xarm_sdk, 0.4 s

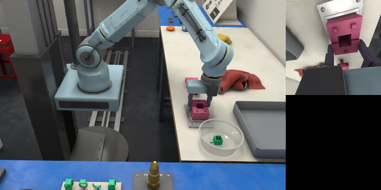R 522 -303 46, 0 -1 -100, -100 -1 0, 54. Camera 297 -1022 583, 0 82 -58, 100 2 2
arm.set_servo_cartesian([521.7, -302.6, 46.2, -179.9, -0.6, -89.3])
arm.set_gripper_position(634)

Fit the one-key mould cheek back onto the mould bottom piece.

arm.set_servo_cartesian([521.5, -302.6, 40.8, -180.0, -0.6, -89.3])
arm.set_gripper_position(577)
